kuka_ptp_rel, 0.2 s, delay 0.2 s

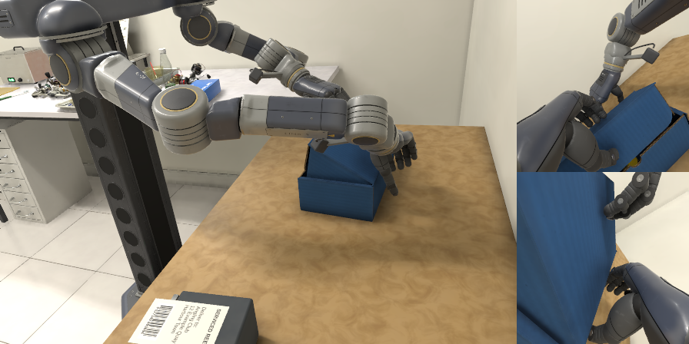R joints 9 75 -75 27 118 -66 -99, 669 -18 818, 26 20 -94, -15 98 16, 65, tips 15 6 124, 21 86 126, 4 87 125, -12 87 122, -28 89 109. L joints 35 60 -85 111 16 -66 61, 527 15 896, 34 -20 -92, -89 24 -38, 51, tips 15 -13 124, 21 -79 125, 4 -78 125, -12 -78 121, -27 -81 109. Torso joints 487. Base. Camera 788 -777 1246, -45 77 -46, 89 45 -12

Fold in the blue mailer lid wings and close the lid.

R: PTP_REL {A1 0.01, A2 0.05, A3 -0.04, A4 0.12, A5 -0.09, A6 0.01, A7 -0.02}
R: GRIP(65.4)
R: SET_index({index_x 0.4, index_y 0.5, index_z -1.0})
L: PTP_REL {A1 -0.74, A2 0.79, A3 0.91, A4 -0.91, A5 2.15, A6 -0.82, A7 -0.52}
L: GRIP(35.4)
L: SET_thumb({thumb_x 0.4, thumb_y -2.1, thumb_z 0.4})
